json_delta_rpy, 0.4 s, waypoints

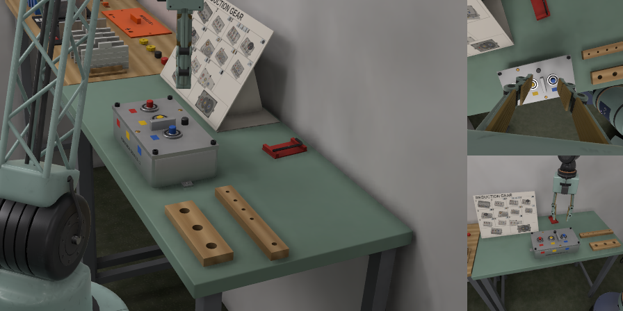R 510 -439 231, 1 -1 -100, -94 34 -1, 65. Base. Camera -1005 162 869, 80 -39 -46, -41 -91 5

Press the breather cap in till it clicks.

{"arm": {"position": {"x": -20.1, "y": 17.0, "z": 37.8}, "rotation": {"roll": 0.5, "pitch": 0.3, "yaw": 0.0}, "grip": 0.39}, "base": {"forward": 0.0, "left": 0.1, "turn_left": 0.0}}
